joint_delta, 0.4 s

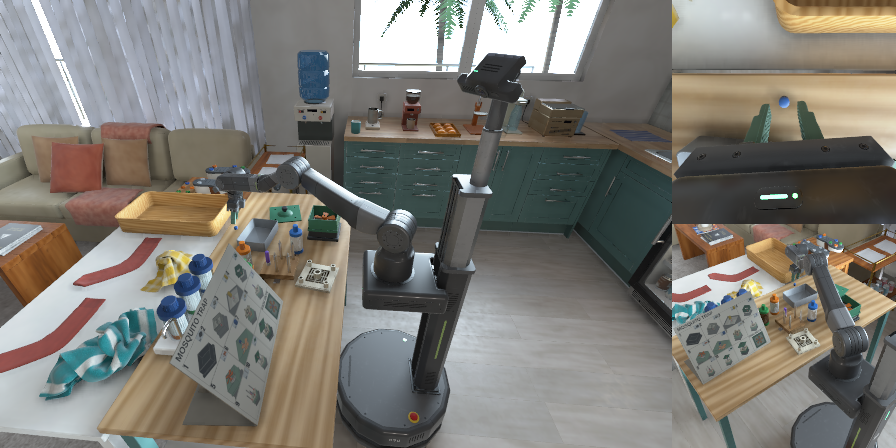R joints 20 77 22 5 71 154, 791 -315 56, 18 2 -98, 9 -100 0, 34. Torso joints 514. Base. Camera 203 939 876, 7 -84 -55, -100 -8 0

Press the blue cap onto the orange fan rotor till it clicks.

R500501508501490499500 B500500500
